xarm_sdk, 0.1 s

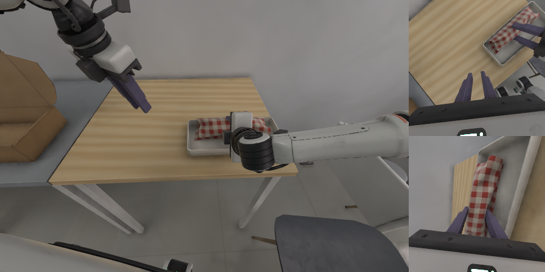R 558 14 50, 81 21 -55, -53 -14 -84, 52. L 454 258 179, 28 -8 -96, -30 -95 0, 26. Base. Camera 148 17 432, 67 14 -73, 21 -98 0
right.set_servo_cartesian([558.3, 14.1, 50.4, -123.0, 0.0, -75.2])
right.set_gripper_position(343)
left.set_servo_cartesian([454.3, 258.4, 179.4, -179.7, -16.9, -17.8])
left.set_gripper_position(170)
base.move(0.0, 0.0, 0.0)

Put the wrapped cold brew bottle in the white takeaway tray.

right.set_servo_cartesian([536.2, 8.3, 74.7, -124.5, 0.1, -75.2])
right.set_gripper_position(609)
left.set_servo_cartesian([454.1, 258.3, 179.6, -179.7, -16.9, -17.8])
